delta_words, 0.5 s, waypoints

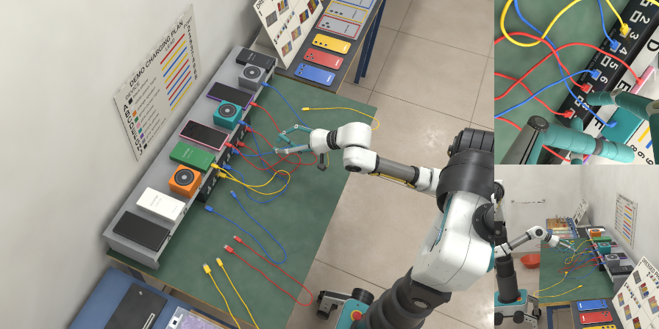R 91 1283 920, -76 58 30, -54 -81 21, 49, tips 0 53 154, 17 10 199, -17 10 200. Base. Camera 1385, -1 83 55, 100 1 0

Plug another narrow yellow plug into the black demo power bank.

R right 162 down 16 away 78 tipnear 1 ccw 24 tipright 2 close 1t500500500i500500500m500500500 B500500500
